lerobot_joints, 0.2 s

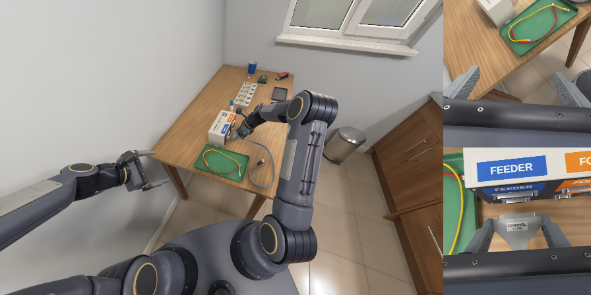R joints 10 44 -8 80 23 43 92, 602 -250 67, 29 42 -86, 82 -57 0, 68. L joints 0 -3 -4 131 43 33 56, 387 136 217, 45 -60 -66, -89 -29 -35, 110. Torso joints 464. Camera 46 -20 692, 61 -16 -78, -25 -97 0
{"right_j1.pos": 9.7, "right_j2.pos": 43.7, "right_j3.pos": -8.2, "right_j4.pos": 80.3, "right_j5.pos": 23.4, "right_j6.pos": 43.4, "right_j7.pos": 91.7, "right_grip.pos": 62, "left_j1.pos": 0.4, "left_j2.pos": -3.4, "left_j3.pos": -4.5, "left_j4.pos": 131.4, "left_j5.pos": 43.5, "left_j6.pos": 32.9, "left_j7.pos": 55.9, "left_grip.pos": 100, "t1.pos": 464.1}

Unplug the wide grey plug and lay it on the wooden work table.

{"right_j1.pos": 9.7, "right_j2.pos": 44.5, "right_j3.pos": -8.9, "right_j4.pos": 80.7, "right_j5.pos": 22.8, "right_j6.pos": 42.5, "right_j7.pos": 91.5, "right_grip.pos": 54, "left_j1.pos": 0.4, "left_j2.pos": -3.4, "left_j3.pos": -4.4, "left_j4.pos": 131.4, "left_j5.pos": 43.5, "left_j6.pos": 32.8, "left_j7.pos": 55.9, "left_grip.pos": 100, "t1.pos": 464.1}
